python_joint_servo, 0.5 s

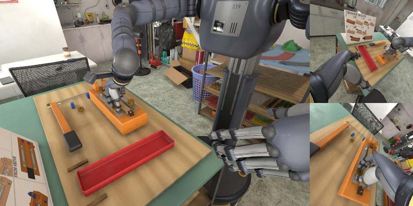R joints 86 13 -104 75 74 -108 154, 563 -133 99, 0 0 -100, -4 -100 0, 21, tips 15 28 125, 24 65 126, 6 64 126, -10 40 66, -21 39 59. L joints 34 50 -6 87 101 -89 20, 517 298 255, -36 -74 -57, -93 31 18, 96, tips 15 12 123, 21 -106 124, 4 -106 125, -13 -107 122, -28 -104 102. Torso joints 730. Base. Camera 766 371 441, -51 -67 -54, -78 63 -3
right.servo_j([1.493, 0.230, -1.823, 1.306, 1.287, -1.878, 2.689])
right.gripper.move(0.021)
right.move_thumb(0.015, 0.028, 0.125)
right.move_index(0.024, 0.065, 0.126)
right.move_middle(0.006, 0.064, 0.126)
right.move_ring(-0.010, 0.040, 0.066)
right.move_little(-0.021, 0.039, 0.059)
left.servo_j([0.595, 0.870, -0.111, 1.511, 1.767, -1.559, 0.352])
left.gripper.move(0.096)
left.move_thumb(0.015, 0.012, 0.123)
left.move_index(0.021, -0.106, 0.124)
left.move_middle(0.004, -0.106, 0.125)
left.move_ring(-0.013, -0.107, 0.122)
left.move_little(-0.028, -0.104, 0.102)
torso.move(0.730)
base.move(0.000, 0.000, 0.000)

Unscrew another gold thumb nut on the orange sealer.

right.servo_j([1.597, 0.388, -1.971, 1.665, 1.031, -1.563, 2.248])
right.gripper.move(0.004)
right.move_thumb(0.016, 0.039, 0.122)
right.move_index(0.023, 0.059, 0.124)
right.move_middle(0.006, 0.060, 0.124)
right.move_ring(-0.010, 0.040, 0.061)
right.move_little(-0.020, 0.039, 0.056)
left.servo_j([0.593, 0.867, -0.112, 1.509, 1.764, -1.558, 0.349])
torso.move(0.732)
